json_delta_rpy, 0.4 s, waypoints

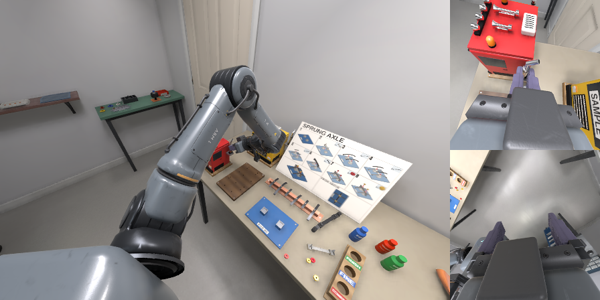R 420 -375 629, 0 0 -100, 0 -100 0, 94. L 265 725 169, -47 63 -61, 81 58 -2, 12. Base. Head 85 39. Camera 167 85 678, 7 77 -63, 100 -9 0

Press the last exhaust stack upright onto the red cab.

{"left": {"position": {"x": -1.0, "y": -0.9, "z": -8.7}, "grip": 0.00}, "base": {"forward": -0.1, "left": 0.1, "turn_left": 0.0}}
